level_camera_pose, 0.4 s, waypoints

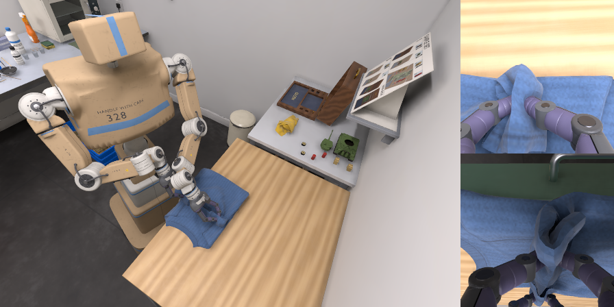R -131 948 550, 48 82 -31, 54 0 84, 2, tips 0 3 143, 0 22 144. L 29 950 441, 62 67 -40, -54 0 -84, 1, tips 0 -7 142, 0 -24 145. Base. Camera 1795, 8 75 66, 99 -10 0
R467737388548582469554500584002t500500500i500500500 L507738360562567460446500416001t500500500i500500500 B500500500

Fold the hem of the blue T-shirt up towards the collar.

R467737387548582469554500584000t500524482i500459478 L507738360562567460446500416000t500478483i500541479 B507478498
